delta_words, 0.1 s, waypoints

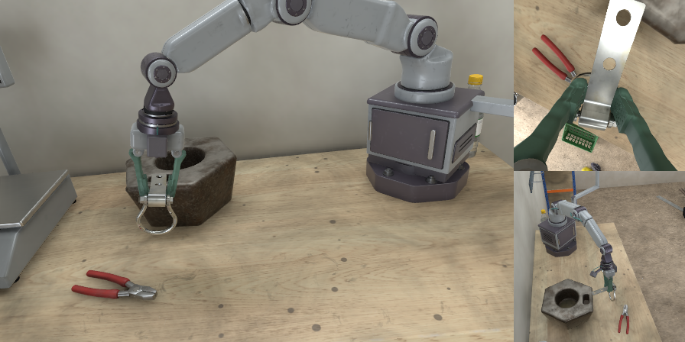R -217 341 597, -22 97 -4, 96 22 19, 28. Camera 509, -5 47 88, 99 10 0

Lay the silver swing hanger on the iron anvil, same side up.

R left 11 up 6 away 16 cw 15 tipleft 1 close 28
